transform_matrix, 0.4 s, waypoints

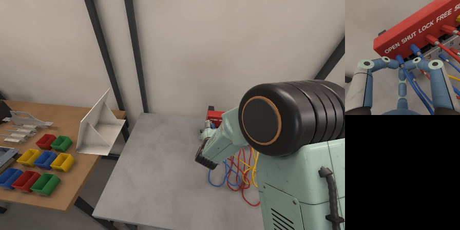R 588 84 1027, 92 -21 -33, -39 -50 -77, 10, tips 0 -17 133, 11 6 132, -9 5 133. Base. Camera 53 222 1565, 75 11 -66, 14 -99 0
matrix: 0.005 -0.393 0.920 0.588 -0.840 -0.501 -0.209 0.084 0.543 -0.771 -0.332 1.027; gripper: 0.010; thumb: 0.000 -0.017 0.133; index: 0.011 0.006 0.132; middle: -0.009 0.005 0.133
base: 0.000 0.000 0.000

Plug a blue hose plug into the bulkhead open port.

matrix: 0.004 -0.392 0.920 0.604 -0.840 -0.501 -0.209 0.083 0.543 -0.772 -0.331 1.026; gripper: 0.000; thumb: 0.000 -0.013 0.131; index: 0.007 0.004 0.129; middle: -0.004 0.002 0.129
